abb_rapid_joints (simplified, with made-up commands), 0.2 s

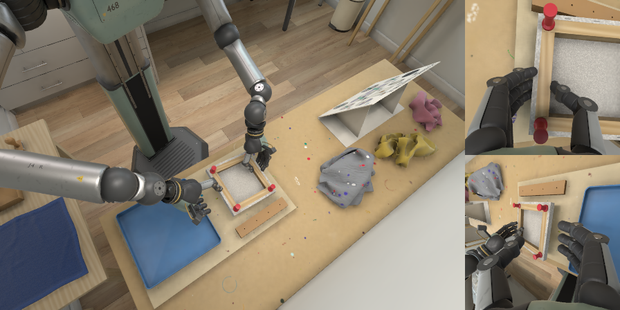R joints 69 58 -89 99 -40 -1 -134, 592 -197 1019, 33 49 -80, -10 -83 -55, 56, tips 0 -40 145, 23 34 147, 0 34 147, -23 34 147. L joints 23 13 -31 77 -42 -52 150, 610 44 875, 39 -29 -87, -28 -94 19, 23, tips 0 20 143, 23 -17 145, 0 -21 146, -23 -21 146. Torso joints 912. Camera 759 -347 1751, -26 38 -89, 76 65 5
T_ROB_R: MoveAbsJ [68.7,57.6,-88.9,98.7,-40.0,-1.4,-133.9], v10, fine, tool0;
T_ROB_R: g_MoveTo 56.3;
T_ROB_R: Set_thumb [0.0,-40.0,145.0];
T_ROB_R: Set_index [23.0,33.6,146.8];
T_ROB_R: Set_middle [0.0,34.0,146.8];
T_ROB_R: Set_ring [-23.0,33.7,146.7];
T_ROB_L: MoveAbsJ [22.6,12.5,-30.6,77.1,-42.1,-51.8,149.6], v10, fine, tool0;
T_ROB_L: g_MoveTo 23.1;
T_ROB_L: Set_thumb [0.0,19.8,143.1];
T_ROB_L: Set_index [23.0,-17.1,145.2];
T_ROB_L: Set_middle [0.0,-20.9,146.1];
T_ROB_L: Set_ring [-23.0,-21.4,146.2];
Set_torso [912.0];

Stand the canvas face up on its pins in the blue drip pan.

T_ROB_R: MoveAbsJ [64.2,59.3,-86.7,96.1,-33.8,10.8,-133.9], v100, fine, tool0;
T_ROB_R: g_MoveTo 52.7;
T_ROB_R: Set_thumb [0.0,-37.1,145.0];
T_ROB_R: Set_index [23.0,32.7,146.9];
T_ROB_R: Set_middle [0.0,33.2,146.8];
T_ROB_R: Set_ring [-23.0,32.8,146.7];
T_ROB_L: MoveAbsJ [22.1,11.2,-21.6,75.8,-52.5,-46.3,153.2], v200, fine, tool0;
T_ROB_L: g_MoveTo 8.5;
T_ROB_L: Set_thumb [0.0,-12.1,125.1];
T_ROB_L: Set_index [23.0,-2.2,139.2];
T_ROB_L: Set_middle [0.0,0.1,138.0];
T_ROB_L: Set_ring [-23.0,1.6,137.2];
